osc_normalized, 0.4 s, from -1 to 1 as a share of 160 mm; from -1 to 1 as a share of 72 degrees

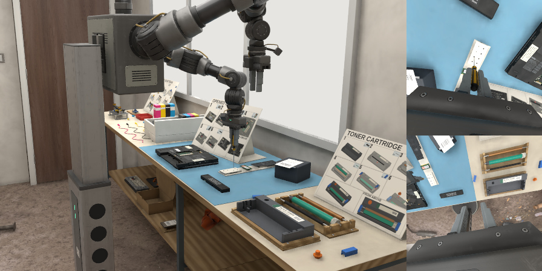R 449 -291 1242, 0 0 -100, -1 -100 0, 30. L 557 14 951, 0 0 -100, -18 98 0, 14. Base. Camera -498 -1609 1457, 47 85 -24, 88 -48 0

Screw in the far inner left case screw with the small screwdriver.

[0.000, 0.000, 0.000, 0.000, 0.000, 0.000, 0.46, 0.001, -0.002, -0.064, 0.000, 0.000, 0.000, 1.00, 0.000, 0.000, 0.000]
